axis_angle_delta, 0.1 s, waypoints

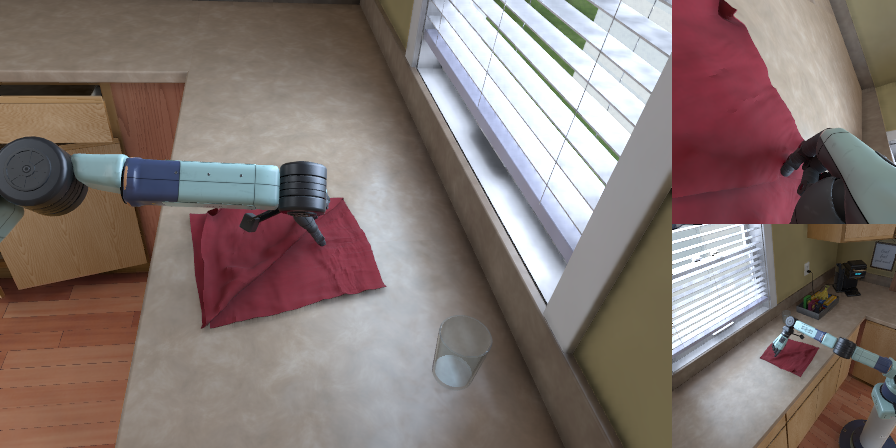R 248 734 929, 14 35 -92, -91 41 2, 34, tips 13 12 125, 16 79 126, 6 44 71, -10 40 63, -21 39 57. Camera 807 187 1614, -51 56 -65, 70 72 7

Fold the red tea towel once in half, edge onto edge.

position: -0.3 0.3 -0.4; rotation: 0.04 1.00 -0.02 0.8; gripper: 2.3; thumb: 0.2 0.8 -0.1; index: 0.0 -0.6 -0.1; middle: 0.0 0.0 -0.5; ring: 0.0 0.0 -0.4; little: 0.0 0.1 -0.3
